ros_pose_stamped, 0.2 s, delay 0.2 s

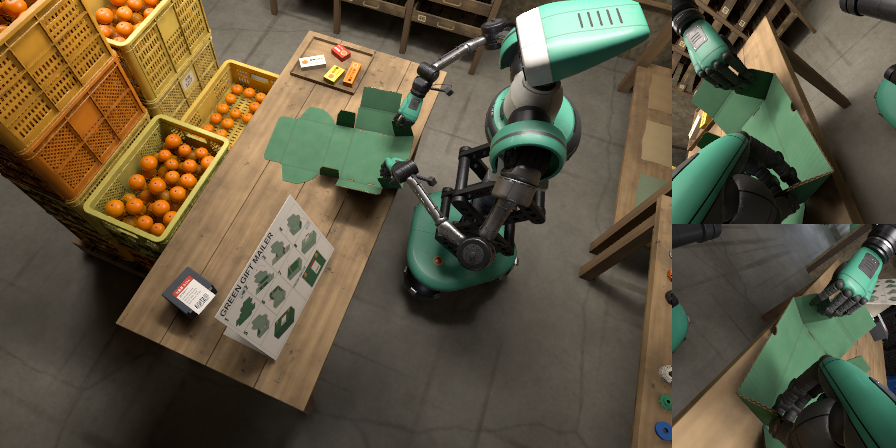R 373 -122 71, 24 -9 -97, 6 99 -8, 0, tips 16 39 124, 21 52 125, 5 51 124, -12 48 121, -28 49 109. L 378 139 68, 24 8 -97, -4 100 7, 0, tips 17 -39 124, 27 -51 124, 3 -51 124, -13 -49 121, -28 -50 109. Base. Camera 380 1030 1409, 10 -45 -89, -97 -24 1
right_pose: {position: {x: 0.3735, y: -0.1221, z: 0.0713}, orientation: {x: 0.026, y: 0.991, z: -0.043, w: 0.124}}
right_gripper: {position: 0.0000}
right_thumb: {thumb_x: 0.0161, thumb_y: 0.0386, thumb_z: 0.1238}
right_index: {index_x: 0.0210, index_y: 0.0517, index_z: 0.1254}
right_middle: {middle_x: 0.0047, middle_y: 0.0508, middle_z: 0.1240}
right_ring: {ring_x: -0.0125, ring_y: 0.0483, ring_z: 0.1210}
right_little: {little_x: -0.0275, little_y: 0.0495, little_z: 0.1094}
left_pose: {position: {x: 0.3778, y: 0.1386, z: 0.0679}, orientation: {x: -0.016, y: 0.992, z: 0.039, w: 0.123}}
left_gripper: {position: 0.0000}
left_thumb: {thumb_x: 0.0166, thumb_y: -0.0389, thumb_z: 0.1241}
left_index: {index_x: 0.0269, index_y: -0.0513, index_z: 0.1244}
left_middle: {middle_x: 0.0034, middle_y: -0.0509, middle_z: 0.1242}
left_ring: {ring_x: -0.0127, ring_y: -0.0494, ring_z: 0.1213}
left_little: {little_x: -0.0277, little_y: -0.0505, little_z: 0.1092}
base: {forward: 0.0000, left: 0.0000, turn_left: 0.000}

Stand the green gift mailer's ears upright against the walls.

right_pose: {position: {x: 0.3949, y: -0.1233, z: 0.0704}, orientation: {x: 0.025, y: 0.998, z: -0.049, w: -0.035}}
right_thumb: {thumb_x: 0.0195, thumb_y: 0.0701, thumb_z: 0.1079}
right_index: {index_x: 0.0195, index_y: 0.0336, index_z: 0.1165}
right_middle: {middle_x: 0.0049, middle_y: 0.0448, middle_z: 0.1212}
right_ring: {ring_x: -0.0116, ring_y: 0.0438, ring_z: 0.1192}
right_little: {little_x: -0.0276, little_y: 0.0501, little_z: 0.1093}
left_pose: {position: {x: 0.3993, y: 0.1379, z: 0.0688}, orientation: {x: -0.013, y: 0.998, z: 0.042, w: -0.038}}
left_gripper: {position: 0.0006}
left_thumb: {thumb_x: 0.0193, thumb_y: -0.0720, thumb_z: 0.1063}
left_index: {index_x: 0.0197, index_y: -0.0361, index_z: 0.1170}
left_middle: {middle_x: 0.0042, middle_y: -0.0445, middle_z: 0.1210}
left_ring: {ring_x: -0.0117, ring_y: -0.0455, ring_z: 0.1193}
left_little: {little_x: -0.0277, little_y: -0.0504, little_z: 0.1092}
base: {forward: 0.0001, left: 0.0000, turn_left: 0.000}
